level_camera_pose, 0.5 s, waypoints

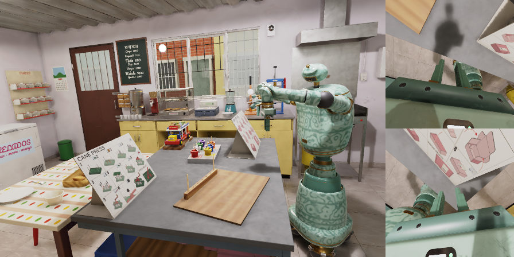R 511 321 1820, -15 98 -14, -63 1 77, 27. L 407 315 1314, -1 100 0, 11 0 99, 27. Base. Camera 1413, -1 21 98, 100 7 0
R628580705485598486437501577027 L602579579499600500511500599027 B500500500

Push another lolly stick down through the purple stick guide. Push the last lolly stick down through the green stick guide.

L602579578 B562634448
